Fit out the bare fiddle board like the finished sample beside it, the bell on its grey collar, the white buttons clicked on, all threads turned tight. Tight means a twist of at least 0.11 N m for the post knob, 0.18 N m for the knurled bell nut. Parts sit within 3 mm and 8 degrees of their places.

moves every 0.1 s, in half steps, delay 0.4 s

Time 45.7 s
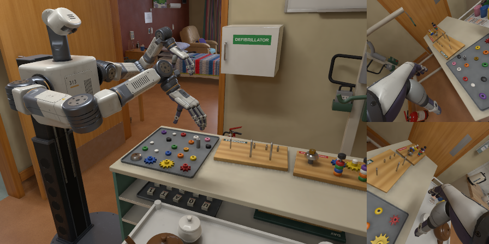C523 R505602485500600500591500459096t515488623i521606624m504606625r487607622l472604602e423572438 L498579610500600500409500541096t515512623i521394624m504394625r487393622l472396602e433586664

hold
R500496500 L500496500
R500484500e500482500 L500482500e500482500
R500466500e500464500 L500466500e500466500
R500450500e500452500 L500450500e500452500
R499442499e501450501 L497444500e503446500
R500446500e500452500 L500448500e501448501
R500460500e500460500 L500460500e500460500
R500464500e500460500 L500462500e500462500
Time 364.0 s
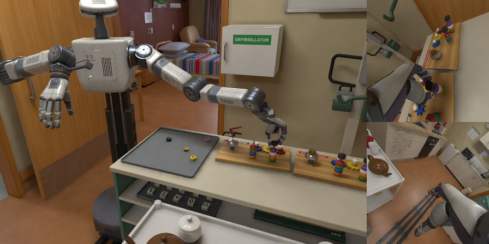C523 R393587468500600500495500400096t515488623i521606624m504606625r487607622l472604602e320557526 L595633500500600500403500477029t515475624i524431625m506431626r490460566l478461560e515589557

Lt500494498i500501499m500504498r500500499l500500499
Lt501488497i499503499m500506498r500500497l501500497
Lt501486496i499505498m500507497
Lr500500497
L499500499500502500500t500490498i499504499m500507498r500500497l501500497
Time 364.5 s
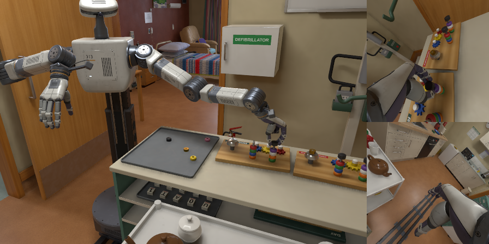C523 R393587468500600500495500400096t515488623i521606624m504606625r487607622l472604602e320557526 L595633500500600500403500477023t515473625i524435625m506435626r490460566l478461560e515589557

L499500499500520500500t500492498m500506498
L499502499500558500500r500500497
L500502500500588500500i500503499r500500497l500500498
L500502500500602500500t500491498l500500498
L500502500499604501500t500490497i500504499r500499498l500500498
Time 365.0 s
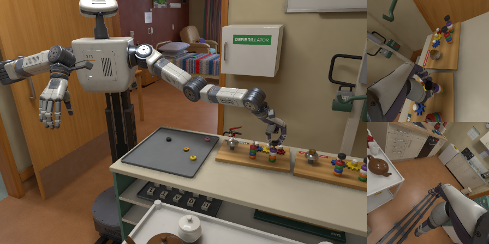C523 R393587468500600500495500400096t515488623i521606624m504606625r487607622l472604602e320557526 L595633500500600500403500477020t516471624i524436625m506435625r490460562l479461556e515589557

L500502500499604501500t500488497m499507498r500499498l500499498
L500502500499600501500i499505499
L500502500500596500500r499499499
L501502499497584500500l500499499e519442482
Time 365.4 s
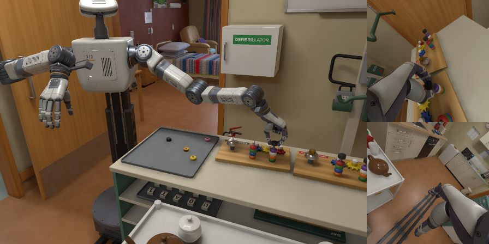C523 R393587468500600500495500400096t515488623i521606624m504606625r487607622l472604602e320557526 L595633500500600501404500529020t516471624i524436625m507435625r491460559l479461554e518596570

L501502499497552500500r499499499
L500502500499520499500
hold
Lt499487496i500503499r500498499l500499500
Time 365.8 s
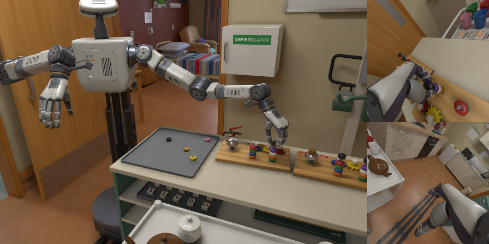C523 R393587468500600500495500400096t515488623i521606624m504606625r487607622l472604602e320557526 L595633501500600501445499583020t516471624i523436625m506436625r490459557l479460552e523592575

Lt499491498i500501500m501504499r500499500
L501502499500496500500t499496499m500502499
L500502497500492500500t500501500i499500500m499500500r500501500l500501500
L500502497501468501500t500502500i500498500m499498500r500501500e490528510
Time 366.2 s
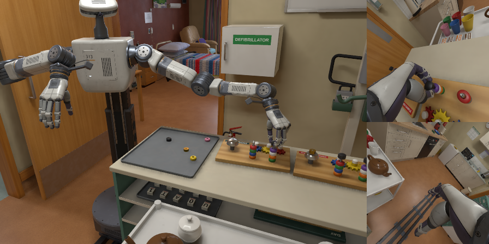C523 R393587468500600500495500400096t515488623i521606624m504606625r487607622l472604602e320557526 L595633501500600500466500594020t516471624i523437625m506436625r490459556l478459551e525587573

L499502499501436501500t501503500i500496500m500496500
L499502499500412500500e479550511
L500500500500402500500i500499500
L499500499500400500500t500501500i500499500m500498500r500501502l501501502
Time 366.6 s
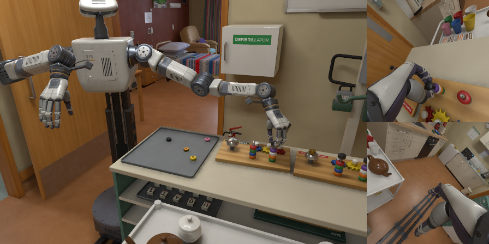C523 R393587468500600500495500400096t515488623i521606624m504606625r487607622l472604602e320557526 L595633500500600500463500593022t515473624i523436625m506436626r490458556l478458551e525588574

L500500497501400499500t499500500r500501504l501501503
L498500496501400499500m501499500r500501507l501502504
L500498497500400500500i500499500r500500506l501501505
L499498499500420500500r500500504
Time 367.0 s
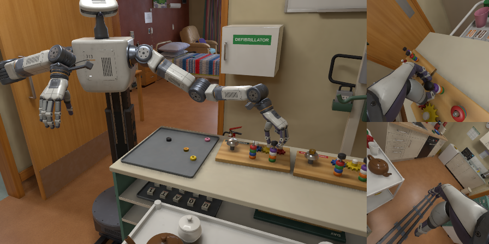C523 R393587468500600500495500400096t515488623i521606624m504606625r487607622l472604602e320557526 L595633500499600500421499561028t516475624i523433625m506432626r490459556l478459551e521596575

L500496500503456500500r500500502l500500503
Lr500500502l500500502
hold
hold
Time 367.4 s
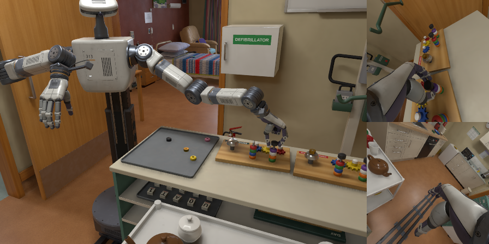C523 R393587468500600500495500400096t515488623i521606624m504606625r487607622l472604602e320557526 L595633500500600499400500496029t515475624i523432625m506431626r490460562l479461555e516593563

hold
Ll500500501
hold
hold
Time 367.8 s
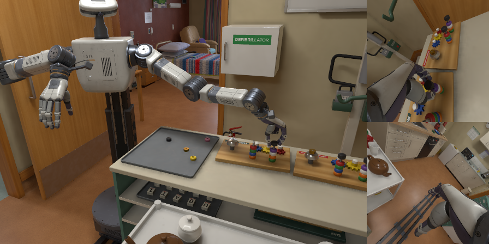C523 R393587468500600500495500400096t515488623i521606624m504606625r487607622l472604602e320557526 L595633500500600500403500477029t515475624i523431625m507431626r490460565l478461559e514588556

L501500501
hold
hold
hold
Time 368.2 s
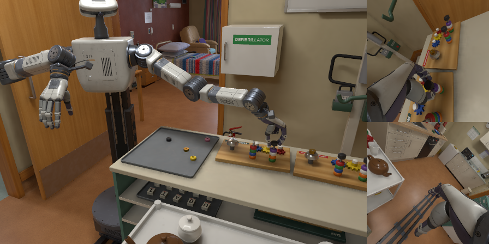C523 R393587468500600500495500400096t515488623i521606624m504606625r487607622l472604602e320557526 L595633500500600501403500477029t515475624i523431625m507431626r490460566l478461560e514588556

Lt500495500i500504501m500506500
hold
Lt500495500i500505500m500506500
Lt499500500m500502499
Lt500495499i500504499m500504498l501500499
Lt501490497i499505498m499506497r500500497l501500497
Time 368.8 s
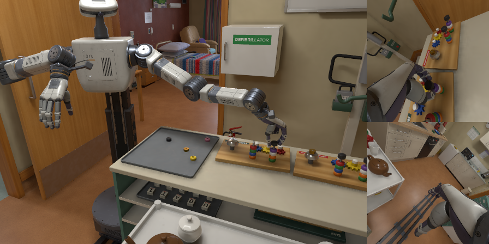C523 R393587468500600500495500400096t515488623i521606624m504606625r487607622l472604602e320557526 L595633500500600501403500477028t515475624i523432625m507432626r490460566l478461560e515588556

Lt501486496i499507498m499507497
Lt501489497i499506498r500500497
L500498500t500492498i500505499m500505498r500500497l501499497
L502498504499502499500
L502498504499524499500i499505499r500500497
L502500504500562500500r500500497l500500498
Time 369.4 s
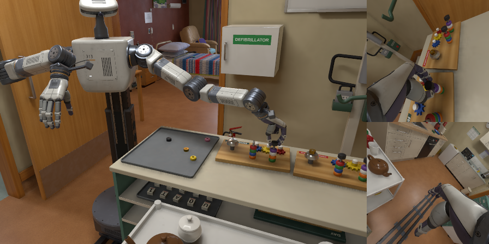C523 R393587468500600500495500400096t515488623i521606624m504606625r487607622l472604602e320557526 L595633500500600501403500477021t515471624i524436625m506435625r490460563l479461557e515588556

L502500504500590500500
L502500504499602501500t500489497i499506498r500499497l500500498
L502498504499604501500t500488496m500506498l500499498
L503498503500604500500t499487496i499507498
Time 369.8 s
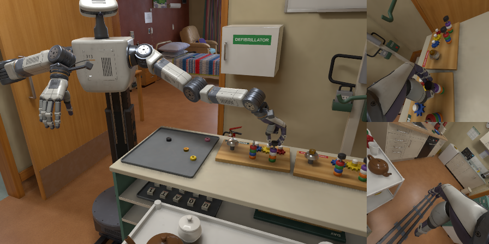C523 R393587467500600500495500400096t515488623i521606624m504606625r487607622l472604602e320557526 L595633500500600500402500482021t516471624i524436626m506435625r490460560l479460555e515590559

L503498503499600499500t499488497r499499499
L503498503497596500500l500499499
L501498501497582500500r499498499
L501498501497550500500
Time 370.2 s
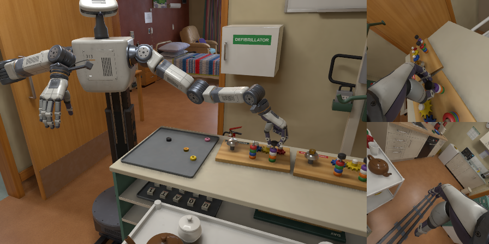C523 R393587468500600500495500400096t515488623i521606624m504606625r487607622l472604602e320557526 L595633501499600500412499547020t516471624i524435625m506435625r490459557l479460552e520597574

hold
hold
hold
L501498501500494500500t499492498i499505499m500504499
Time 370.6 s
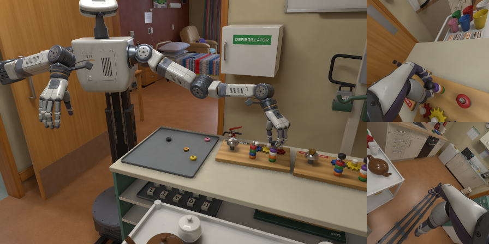C523 R393587468500600500495500400096t515488623i521606624m504606625r487607622l472604602e320557526 L595633501500600500459500591020t516471624i524435626m506436625r490458556l478459551e524589574

L500498500500484500500t500498500i500501500m500501500
L499498499501454499500t500502500i500498500m500499500
L500500500503424500500t500503500i500496500m500497500e484550518
L500500500500406500500t500503500m500496500
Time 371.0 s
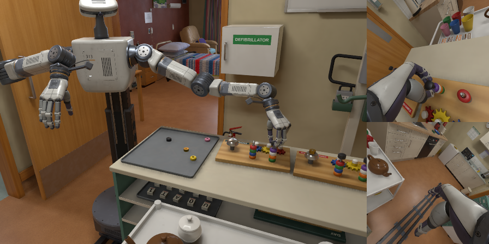C523 R393587468500600500495500400096t515488623i521606624m504606625r487607622l472604602e320557526 L595633501500600500466500594020t516471624i524435626m506436625r490457556l478458551e524587573

L499500499500402500500
L498500496500400500500r500501502l500501502
L498502496500400500500r500501504l500501503
L500502497500400500500t499500500r501503505l501502506
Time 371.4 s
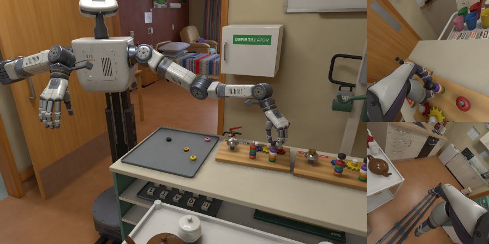C523 R393587468500600500495500400096t515488623i521606624m504606625r487607622l472604602e320557526 L595633501500600501440500580025t516473624i524433626m506434626r490457556l478458551e523593576

L499500499503404500500r500501506l500501504
L499498499503434500500t499500500l500500502
L497498500503472500500r500499504l500500502
Lr500500502
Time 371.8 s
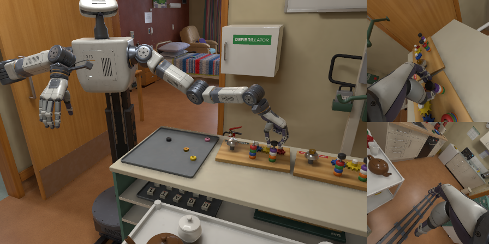C523 R393587468500600500495500400096t515488623i521606624m504606625r487607622l472604602e320557526 L595633501500600499403500523029t516475625i524431626m506431626r490458558l478459552e518597570

Lr500500502
L500502500500500500500l501500502
hold
hold
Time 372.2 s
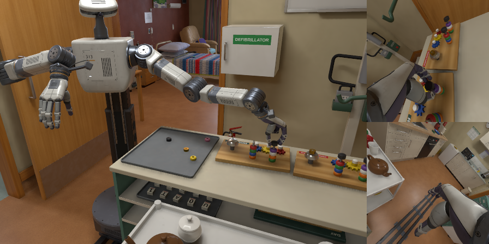C523 R393587467500600500495500400096t515488623i521606624m504606625r487607622l472604602e320557526 L595632500500600500403500477029t515475625i524431626m506431626r490459564l478460556e515589557

Lt500494500i500506500m500506500l500501501
hold
Lt500494500i500507500m500506500
Lt500498499i500503499m500502499
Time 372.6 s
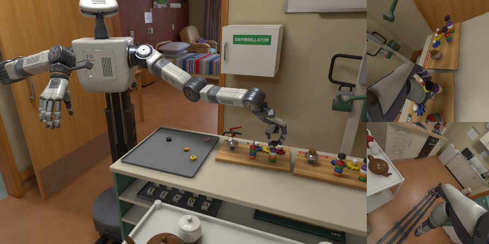C523 R393587468500600500495500400096t515488623i521606624m504606625r487607622l472604602e320557526 L595633501500600500403500477029t515475625i524431626m506431626r490459566l479460559e515589557

Lt500493498i499504498m500504498r500500499l501499499
Lt501488496i499506498m499506497r500500497l501500497
Lt501486496i499507498
Lm500507497r500500497l501500497
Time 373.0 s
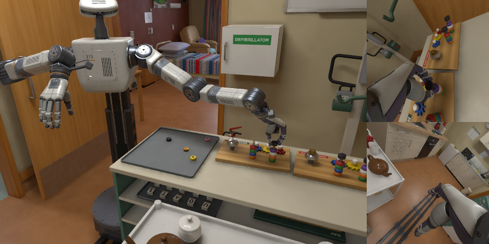C523 R393587468500600500495500400096t515488623i521606624m504606625r487607622l472604602e320557526 L595633501500600500403500477022t515472625i524435626m507435626r490459566l478461560e515589557

L500500500499520501500i499508498r500500497l501499497
L500500500499558501500
L499500501500588500500r500500497l500500498
L499500501500600500500l500500498
L499500501499602501500r500499497l500500498
L500502500499604501500
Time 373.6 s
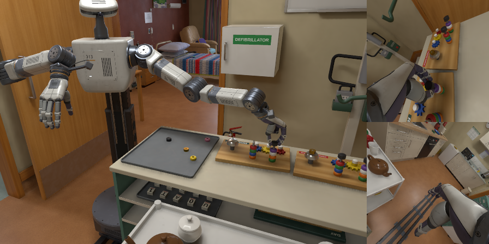C523 R393587468500600500495500400096t515488623i521606624m504606625r487607622l472604602e320557526 L595633500500600500402500482020t515470624i524436626m506436625r490459562l479461556e515590558

L500500500499602501500r500499498l500499498
L500502500499598501500
L500502500497584500500e525440488
L500500500497550500500m499506498r499499499l500499499
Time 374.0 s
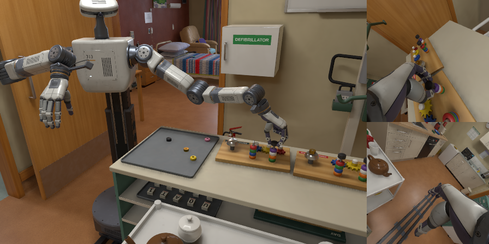C523 R393587468500600500495500400096t515488623i521606624m504606625r487607622l472604602e320557526 L595633501500600501411499546020t515470624i524436626m507436625r490459559l479460553e519597573

hold
hold
hold
hold
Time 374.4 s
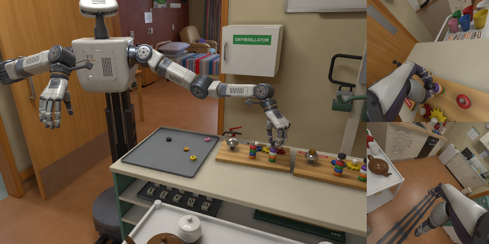C523 R393587468500600500495500400096t515488623i521606624m504606625r487607622l472604602e320557526 L595633501500600500459500591020t515471624i524437626m507436625r490458557l478459551e524589574

hold
L501500501t500490497i498506498m501504499r500499499
Li498505498m501503499
Lt500491498
L501500501501500499500
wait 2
L500500500500494500500t500494498i500504499m500503499
L500500500500484500500t500499500i500501500m500501500
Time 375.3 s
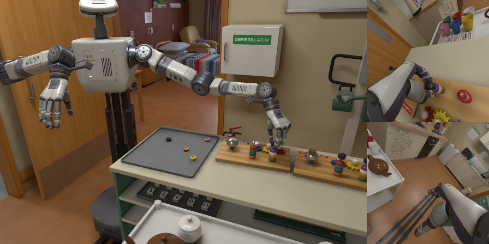C523 R393587468500600500495500400096t515488623i521606624m504606625r487607622l472604602e320557526 L595633501499600500466500594020t516471624i524436625m507436625r490457556l478458551e525586573

L499502499500454500500t500502500i500498500m500498500e483544512
L500502500500422500500t500503500i499496500m500496500e473560505
L500502500500404500500t501503500
L499500499500398500500t501502500
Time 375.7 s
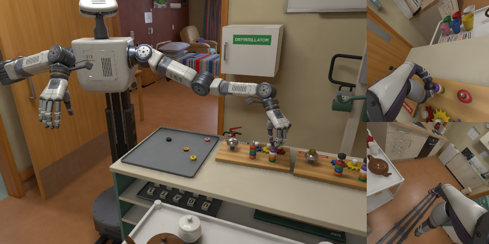C523 R393587468500600500495500400096t515488623i521606624m504606625r487607622l472604602e320557526 L595633501500600500464500593021t516471624i524435625m507436625r490457556l478458551e525587574

L500500497500398500500t500501500i500499500m500499500r500501502l500501501
L500500497500400500500r501503503l501502505
L500500497503400500500r500502506l500501504
L497500497503406500500r500501504l501502504
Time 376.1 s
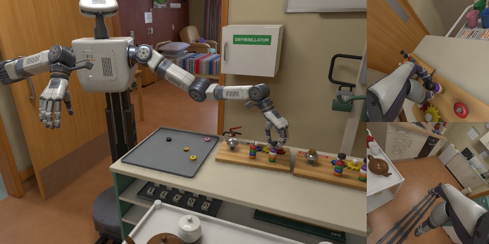C523 R393587468500600500495500400096t515488623i521606624m504606625r487607622l472604602e320557526 L595633501500600500427500568027t515474624i523432625m507432625r490457556l478458551e521596575

L499496499501438499500l501501504
Lr500500502l501501504
Lr500500502l500499503
Lr500500502l500500502
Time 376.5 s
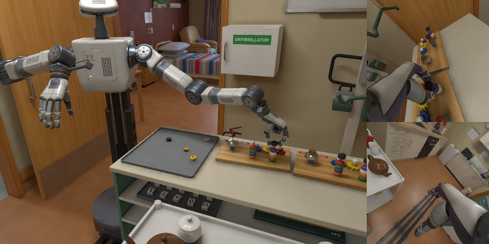C523 R393587468500600500495500400096t515488623i521606624m504606625r487607622l472604602e320557526 L596633501499600499400499504029t515475624i523431625m507431625r490459559l478460554e516595564

Lr500500502l500500501
Lt500495500i500505500m500505500r500500503
hold
Li500505500m500505500
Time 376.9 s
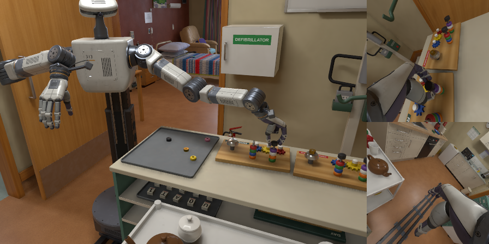C523 R393587468500600500495500400096t515488623i521606624m504606625r487607622l472604602e320557526 L595633500500600500403500477029t515475624i523431625m507431625r490459563l479461558e514589557

L500500500t499500500i500501500m500501500
Lt500495498i500502499m499503498r500500499
Lt500490497i500504498m499505497r500500497l501499498
Lt501487496i499506498m499507497
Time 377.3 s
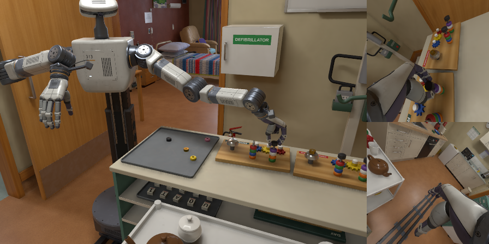C523 R393587467500600500495500400096t515488623i521606624m504606625r487607622l472604602e320557526 L595633500500600500403500477023t515472624i523434626m507434626r490460566l478461559e514589557

Lt501488497r500500497l501499497
Lr500500497
L500500503l500500498
L500500506500522500500r500500497l500500498
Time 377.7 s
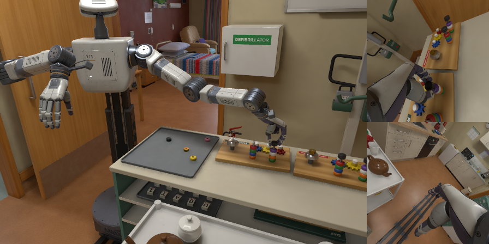C523 R393587468500600500495500400096t515488623i521606624m504606625r487607622l472604602e320557526 L595633500500600500403500477021t515471624i524436625m506435625r490459565l479461559e514589557

L500500506500560500500l500500498
L500500506500592500500
L502500504500602500500t498489497r500499497l500499498
L500500503500604500500
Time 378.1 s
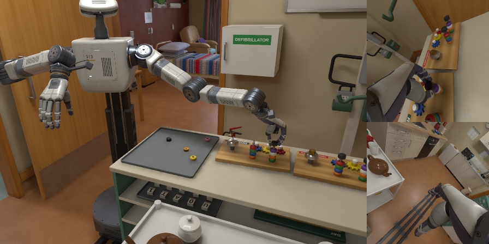C523 R393587468500600500495500400096t515488623i521606624m504606625r487607622l472604602e320557526 L595633500500600500402500478020t515471624i523436625m506435625r490459561l479460556e514589557

L500500503500604500500
L502500504499604501500t497489497r500499498l500499498
L500502503499602501500
L500500503497582500500e526440486
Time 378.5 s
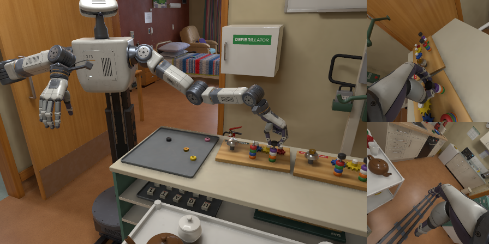C523 R393587468500600500495500400096t515488623i521606624m504606625r487607622l472604602e320557526 L595633501500600500408500538020t518470624i523436625m506436625r490459558l478459553e518597570

L502500504499546499500
hold
Lt497490497m501506498r499499500
L501500501
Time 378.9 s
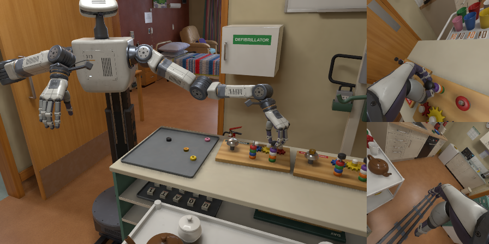C523 R393587468500600500495500400096t515488623i521606624m504606625r487607622l472604602e320557526 L595633501499600501454499589020t517470624i523435625m506435625r490458556l478458551e523592575

hold
hold
L501500501500494500500t498492498i500505499m500505498
L500500500500484500500t499497499i500502499m500502499
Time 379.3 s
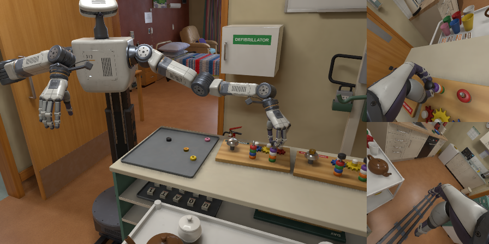C523 R393587467500600500495500400096t515488623i521606624m504606625r487607622l472604602e320557526 L595633501500600500466500594020t516470624i523435625m506435625r490458556l478458551e525587574

L500500500500456500500t500501500i500499500m500499500e489538517
L500502500501426501500t500503500i499496500m500497500
L499502501500406500500
L500500500500402500500
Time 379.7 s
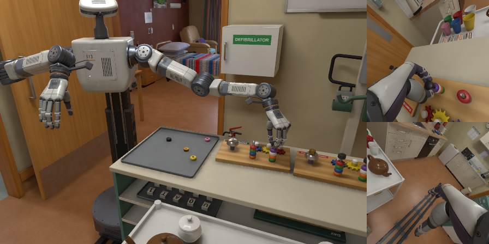C523 R393587467500600500495500400096t515488623i521606624m504606625r487607622l472604602e320557526 L595633501500600500463500593020t516470624i524436625m507435625r490457556l478458551e525588574

L500500497500400500500
L500500497500400500500
L500500497500400500500t500501500r500501502l500501501
L500500497500402500500i501500500
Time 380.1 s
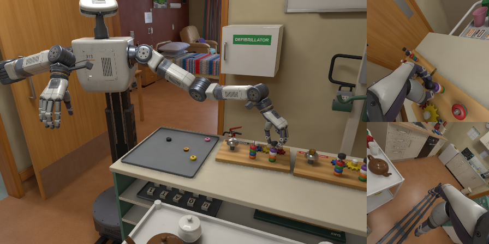C523 R393587468500600500495500400096t515488623i521606624m504606625r487607622l472604602e320557526 L595633501500600500422500562026t516473624i523432625m507432625r490457556l478458551e522595577

L499498499501434499500t500502500r500502506l501502505
L497498500503472500500
L499500501i500499500r500500504
Lr500499503l500500502
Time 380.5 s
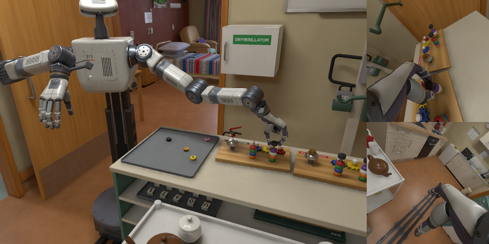C523 R393587468500600500495500400096t515488623i521606624m504606625r487607622l472604602e320557526 L595633501500600499400500498027t516474624i523432625m507431625r490458557l478459551e518595567

Lr500501503l500500502
Lr500501503
Lr500500502l500500502
L499502499r500500501
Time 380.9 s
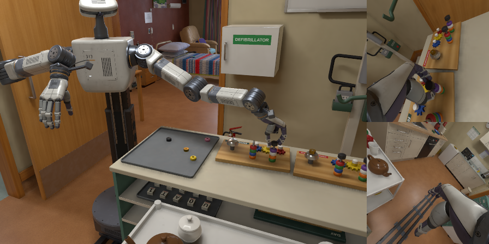C523 R393587468500600500495500400096t515488623i521606624m504606625r487607622l472604602e320557526 L595633501500600500403500477029t515475624i524431625m507431625r490459562l479460556e515589558

L499502499l501500501
Ll501500501
hold
hold
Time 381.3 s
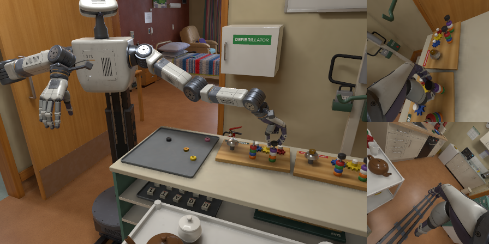C523 R393587468500600500495500400096t515488623i521606624m504606625r487607622l472604602e320557526 L595633501500600500403500477029t515475624i524431625m507431625r490460565l478461558e515589558

Lt500497500i500504500m499505500
hold
Lt500497500i500504500m500505500
Lt499497500i500505500m500500499
Li500499500
Lt500498500i500501500m500503499
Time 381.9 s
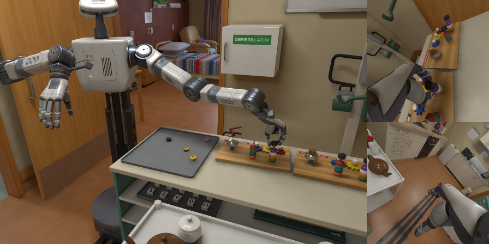C523 R393587468500600500495500400096t515488623i521606624m504606625r487607622l472604602e320557526 L595633500500600500403500477026t516474624i524433625m506433625r490460566l479461559e515589557

Lt501494499i499503499m500506499r500500498l500500498
Lt501494498i499505498r500500497
Lt501493498i499506498m500507498l501500497
L501500501t501492498r500500497
L503500503500520500500r500500497l501499498
L502500504500558500500t501491498l500500498
L502500504499588501500r500500497l500500498
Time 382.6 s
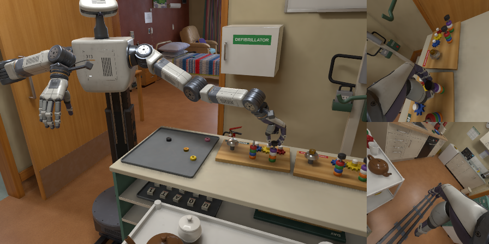C523 R393587468500600500495500400096t515488623i521606624m504606625r487607622l472604602e320557526 L595633501500600500403500477021t515471624i524435625m507435625r490460564l479461558e515589557

L502498504499600501500t500490497i499505499l500500498
L500498503497604500500t499489497i499506499m499506498r500499497l500499498
L501498501499604499500i499507499l500499498
L501498501499600499500t498489497r500499498l500499498
